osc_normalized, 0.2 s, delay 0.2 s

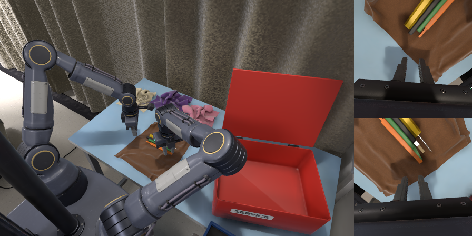R 406 -108 73, 0 0 -100, 81 -59 0, 21. L 415 87 72, 0 0 -100, -80 -60 0, 24. Base. Camera -55 -451 868, 58 38 -72, 55 -84 0

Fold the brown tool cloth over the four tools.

[-0.147, 0.010, -0.025, -0.002, 0.005, 0.216, 0.62, -0.147, 0.011, -0.028, -0.001, -0.003, -0.216, 0.57, 0.000, 0.000, 0.000]
